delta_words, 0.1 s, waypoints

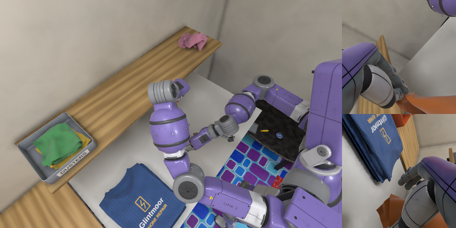R 89 818 385, -47 77 43, -68 0 -73, 88, tips 15 -5 124, 21 98 126, 4 98 125, -13 99 122. L 25 584 465, -17 95 27, -67 9 -73, 0, tips 11 -43 122, 21 -46 124, 3 -52 128, -12 -47 122. Base. Camera 1826, 0 83 56, 100 0 0

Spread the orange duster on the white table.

R left 4 down 1 near 4 tipaway 0 close 1t500500500i500499500m500499500r500500500 L left 1 up 1 near 1 ccw 1 open 1t510463477i496524486m503517490r500499500 B500500500
